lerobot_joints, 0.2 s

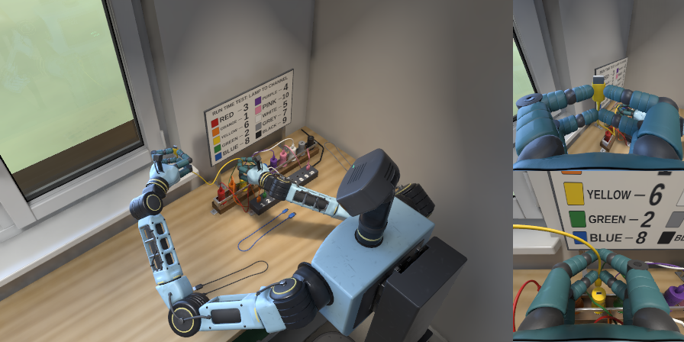R joints 31 10 -38 91 -30 -51 143, 682 -92 171, 98 -3 -20, -2 -100 2, 0, tips 19 -4 131, 19 6 131, -19 9 131, -19 -8 131. L joints 54 43 -20 88 108 -52 51, 631 186 433, 57 -82 0, -82 -57 0, 10, tips 19 13 109, 19 -13 108, -19 -6 110, -19 6 110. Torso joints 677. Base. Camera -262 612 1294, 55 -45 -70, -64 -76 -2
{"right_j1.pos": 30.7, "right_j2.pos": 10.2, "right_j3.pos": -38.1, "right_j4.pos": 90.9, "right_j5.pos": -29.6, "right_j6.pos": -50.9, "right_j7.pos": 143.0, "right_grip.pos": 0, "right_thumb_x.pos": 18.5, "right_thumb_y.pos": -4.3, "right_thumb_z.pos": 130.9, "right_index_x.pos": 18.6, "right_index_y.pos": 6.4, "right_index_z.pos": 131.3, "right_middle_x.pos": -18.6, "right_middle_y.pos": 8.6, "right_middle_z.pos": 130.7, "right_ring_x.pos": -18.6, "right_ring_y.pos": -7.8, "right_ring_z.pos": 130.9, "left_j1.pos": 53.9, "left_j2.pos": 42.7, "left_j3.pos": -20.0, "left_j4.pos": 87.9, "left_j5.pos": 107.9, "left_j6.pos": -51.8, "left_j7.pos": 50.6, "left_grip.pos": 9, "left_thumb_x.pos": 18.6, "left_thumb_y.pos": 13.1, "left_thumb_z.pos": 108.5, "left_index_x.pos": 18.6, "left_index_y.pos": -12.9, "left_index_z.pos": 108.1, "left_middle_x.pos": -18.6, "left_middle_y.pos": -6.1, "left_middle_z.pos": 109.6, "left_ring_x.pos": -18.6, "left_ring_y.pos": 6.2, "left_ring_z.pos": 109.5, "t1.pos": 677.0, "forward.pos": 0.0, "left.pos": 0.0, "turn_left.pos": 0.0}

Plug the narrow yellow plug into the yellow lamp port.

{"right_j1.pos": 30.6, "right_j2.pos": 10.3, "right_j3.pos": -38.0, "right_j4.pos": 91.0, "right_j5.pos": -29.5, "right_j6.pos": -50.9, "right_j7.pos": 143.0, "right_grip.pos": 0, "right_thumb_x.pos": 18.5, "right_thumb_y.pos": 6.5, "right_thumb_z.pos": 125.7, "right_index_x.pos": 18.6, "right_index_y.pos": -10.7, "right_index_z.pos": 122.7, "right_middle_x.pos": -18.6, "right_middle_y.pos": -7.5, "right_middle_z.pos": 123.1, "right_ring_x.pos": -18.6, "right_ring_y.pos": 8.2, "right_ring_z.pos": 123.3, "left_j1.pos": 53.9, "left_j2.pos": 42.7, "left_j3.pos": -20.1, "left_j4.pos": 88.0, "left_j5.pos": 107.8, "left_j6.pos": -51.7, "left_j7.pos": 50.7, "left_grip.pos": 0, "left_thumb_x.pos": 18.6, "left_thumb_y.pos": 11.5, "left_thumb_z.pos": 107.7, "left_index_x.pos": 18.6, "left_index_y.pos": -9.9, "left_index_z.pos": 106.9, "left_middle_x.pos": -18.6, "left_middle_y.pos": -1.5, "left_middle_z.pos": 106.5, "left_ring_x.pos": -18.6, "left_ring_y.pos": 1.6, "left_ring_z.pos": 106.4, "t1.pos": 677.0, "forward.pos": 0.0, "left.pos": 0.0, "turn_left.pos": 0.0}
